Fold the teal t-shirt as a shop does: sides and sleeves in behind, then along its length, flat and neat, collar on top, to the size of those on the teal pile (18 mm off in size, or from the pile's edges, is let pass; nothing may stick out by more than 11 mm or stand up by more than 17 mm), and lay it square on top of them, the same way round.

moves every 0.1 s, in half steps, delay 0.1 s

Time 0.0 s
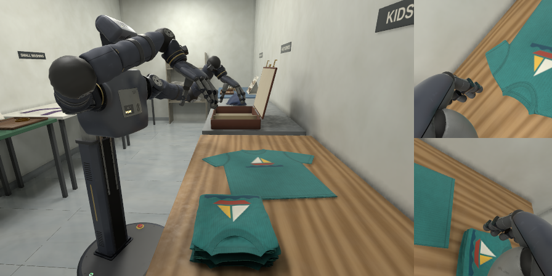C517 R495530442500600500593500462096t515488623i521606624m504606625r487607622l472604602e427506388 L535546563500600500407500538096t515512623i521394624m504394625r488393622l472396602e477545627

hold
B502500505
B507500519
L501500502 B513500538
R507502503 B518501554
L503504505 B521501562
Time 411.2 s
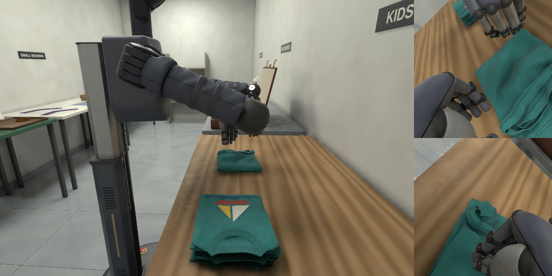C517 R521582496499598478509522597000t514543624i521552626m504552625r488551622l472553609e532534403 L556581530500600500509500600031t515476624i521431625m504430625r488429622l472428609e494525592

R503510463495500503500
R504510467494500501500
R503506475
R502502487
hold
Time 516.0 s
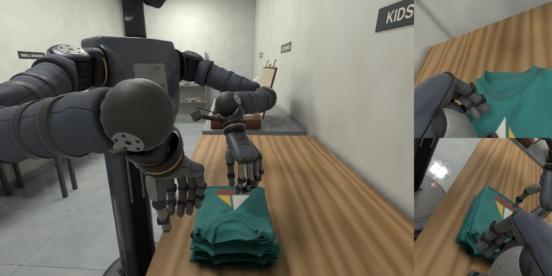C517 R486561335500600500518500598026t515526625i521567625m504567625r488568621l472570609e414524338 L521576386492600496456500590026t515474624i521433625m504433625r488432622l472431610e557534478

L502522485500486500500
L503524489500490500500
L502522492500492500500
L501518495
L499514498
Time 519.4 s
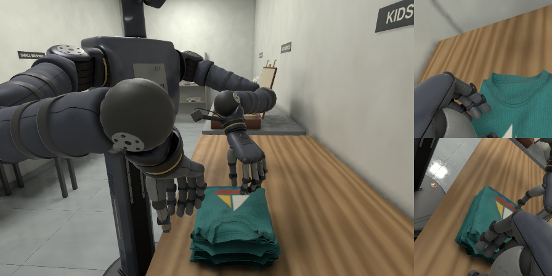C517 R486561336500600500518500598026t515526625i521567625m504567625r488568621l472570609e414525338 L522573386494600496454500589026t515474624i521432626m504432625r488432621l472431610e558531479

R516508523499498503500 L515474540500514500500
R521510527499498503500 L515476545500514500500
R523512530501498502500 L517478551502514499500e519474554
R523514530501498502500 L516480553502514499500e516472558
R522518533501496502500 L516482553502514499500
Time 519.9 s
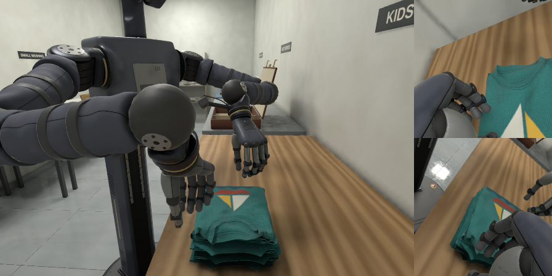C517 R491563342498600500517500599026t515526625i521567625m504567625r488568621l472570609e419527339 L527566398495600498466501594026t515474624i521432626m504432625r488432621l472431610e563525493

R524520535499496503500 L518482552501514497500
R525520537499498503500 L518484552501514497500
R525520537501498502500 L516484549502514499500
R523524538502498503500 L514486546502514499500
R522524536500496504500e523506507 L513486544502514499500
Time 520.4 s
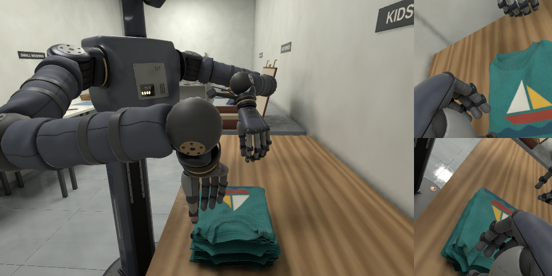C517 R498569352496600501514500599026t515526625i521567625m504567625r488568621l472570609e425530342 L531562411497600499478501598026t515474624i521432626m504432625r488432621l472431610e565520509

R521524534 L513488544501514497500
R520524532501498502500 L512488542499514498500
R518526534501498502500 L510488540500514500500
R516526530499498503500 L510490540502514499500
R514524527 L510490540502514499500
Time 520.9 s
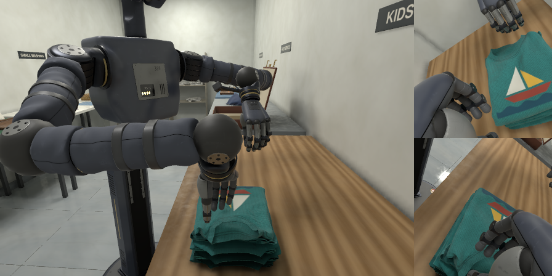C517 R503575360493600501512500599026t515526625i521567625m504567625r488568621l472570609e430532344 L534559422498600499490501600026t515474624i521432626m504432625r488432621l472431610e564516521

R512522523501498502500 L509490539500514500500
R510520520 L510492536499512498500
R508518516500498500500 L509494534499512498500
R503514510 L507496535502512499500
R500514504 L507496531502510499500
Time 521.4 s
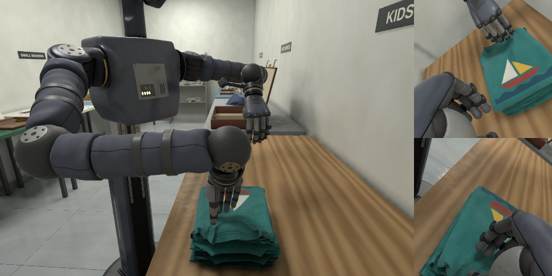C517 R506581366492600501510500600026t515526625i521567625m504567625r488568621l472570609e433536346 L537557432499600499502501600026t515474624i521432626m504432625r488432621l472431610e560512534

R500514500 L508496528500510500500
R499514498 L507496526500508500500
R499512498 L506498525500508500500
R500512500 L503498520500506500500
R500514500 L502500511500504500500
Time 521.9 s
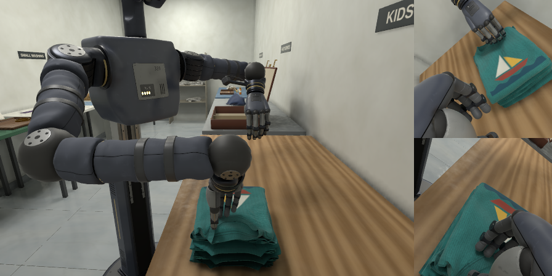C517 R506584366492600501510500600026t515526625i521567625m504567625r488568621l472570609e434537347 L539556439500600499511501599026t515474624i521432626m504432625r488432621l472431610e556509542

R500514500
R500514500
R500514500
R500514500
R498512501
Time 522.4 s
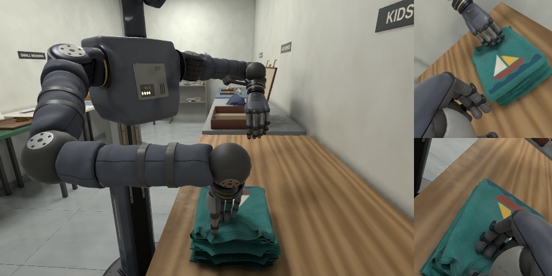C517 R506588366492600501510500600026t515526625i521567625m504567625r488568621l472570609e434539348 L539556441500600499513501599026t515474624i521432626m504432625r488432621l472431610e555509544

R498508501m500501500
hold
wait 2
R499492498
R499480498
R500468500m500502501
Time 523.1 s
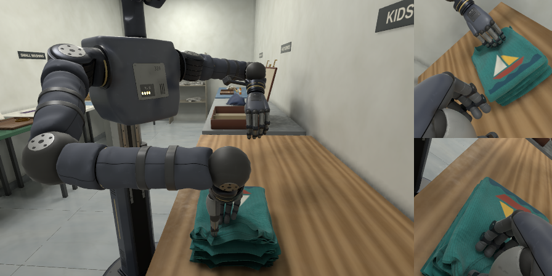C517 R506589366492600501510500600026t515526625i521567625m504567625r488568621l472570609e434539348 L539556441500600499513501599026t515474624i521432626m504432625r488432621l472431610e555509544

R500464500m500501500
R500462500499500498500m499500500
R499460498m500499500
R498462497501500497500e493480488
R493466492501500497500
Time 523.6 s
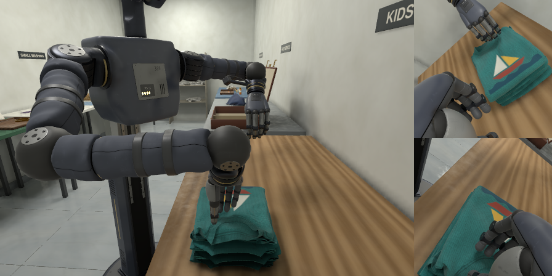C517 R506579366493600500510500600027t515526625i521567625m504568625r488568621l472570609e433536346 L539556441500600499513501599026t515474624i521432626m504432625r488432621l472431610e555509544

R487468482501502497500
R482470474501502497500
R478470464500502496500
R474472457
R470472455499502498500
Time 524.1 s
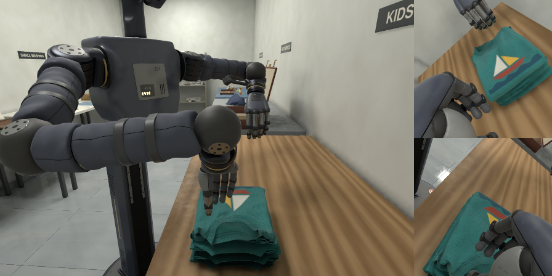C517 R502570360497600501511500599026t515526625i521567625m504567625r488568621l472570609e427531342 L539556441500600499513501599026t515474624i521432626m504432625r488432621l472431610e555509544

R470474455499504498500
R471474457501504497500
R472474461501502497500
R475476466499502498500
R479476469499504498500
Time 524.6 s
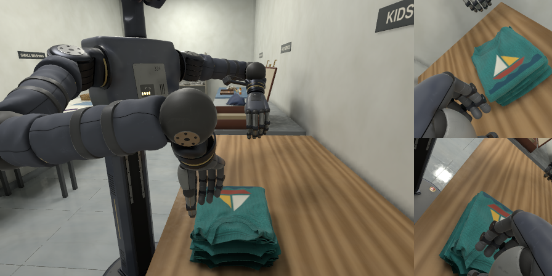C517 R494563348499600500514500599026t515526625i521567625m504567625r488568621l472570609e420527339 L539556441500600499513501599026t515474624i521432626m504432625r488432621l472431610e555509544

R480478470
R478480471500504500500
R480480475500504500500
R482482478
R486486481499502498500
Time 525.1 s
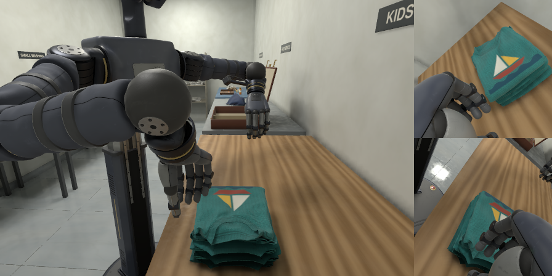C517 R489558341500600500517500599026t515526625i521567625m504567625r488568621l472570609e416525338 L539556441500600499513501599026t515474624i521432626m504432625r488432621l472431610e555509544

R488490484
R492494491
hold
hold
R505500504500506500500t500496500i500504500m500504500r500504500l500503500 L500498504t500504500i500496500m500496500r500496500l500495500
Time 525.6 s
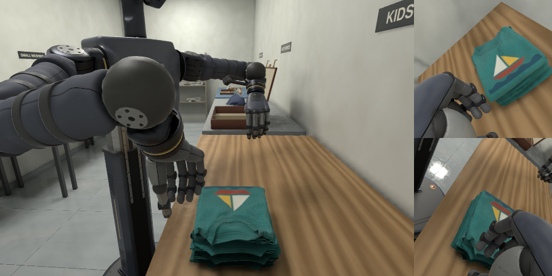C517 R486556338500600500518500598026t515526625i521567625m504567625r488568621l472570609e414523338 L539556441500600499513501599026t515474624i521432626m504432625r488432621l472431610e555509544

R509502506500512500500t500488500i500512500m500512500r500512500l500511500e495496499 L500496507t500513500i500488500m500488500r500488500l501488500
R510504508500514500500t500480500i500519500m500519500r500520500l500519500 L501494509t500520500i500481500m500483500r500483500l500480499
R510504508500516500500t500476499i500524500m500519500r500518501l500520498 L499494510t500525500i500476500m500477500r500478500l500478496
R512506509500518500500t500477500i500524500m500526500r500525500l501518494 L498494513t500524500i500475499m500474500r500477500l500479493
R513506511500520500500t500480498m500521499l500514493 L498494513t500519498i500482498m500479500r500483500l500486494
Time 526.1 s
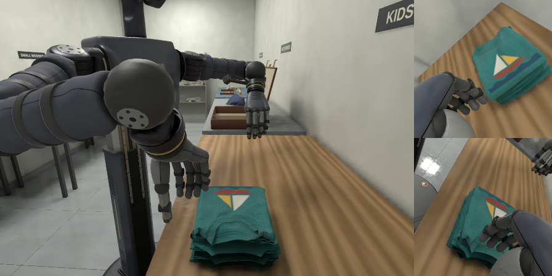C517 R488556339500600500527500596064t515507625i521587626m504586626r488586622l472590609e413523338 L539555443500600499513501599065t515493625i521412626m504414626r487414622l472410608e554508545

R513506511500522500500i500508499m500513499r500511499 L498494513l500492496
R513506511500524500500i500503499r500505499l499506497 L499494514r500494500
R514508512500524500500i500503499r500503500l499505497 L500492516
R517510513500524500500 L499492514
R517508513500526500500 L499492514
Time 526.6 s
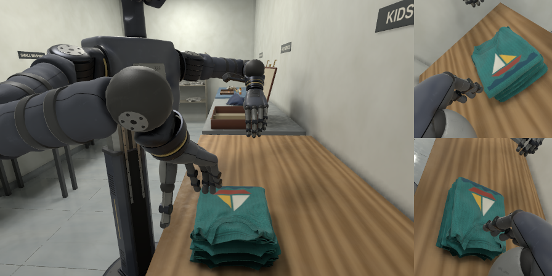C517 R493558343500600500549500587096t515488623i521605624m504606625r487606621l473602604e410525338 L539553447500600499513501599096t515512623i521395624m504393626r487393622l472396603e551506550

R517510513499528498500 L499492517
R517510513501528497500 L499492517
R516510514502528499500 L499492517
R516512514500528500500 L499492517
R517514513500530500500 L500492516
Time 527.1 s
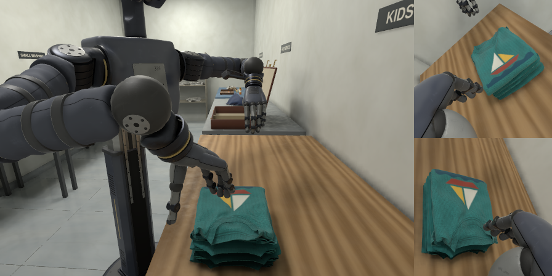C517 R497561346500600500567500574096t515488623i521606624m504606625r487607622l473601604e407527339 L538551451500600499513501599096t515512623i521395624m504393626r487393622l472396603e549504554

R517512513500530500500 L499492517
R517512513500530500500e491500501 L499492517
R516514514499530498500e491500501 L499492517
R516514514499530498500e494502501 L500492516
R516516514500530500500 L499492514
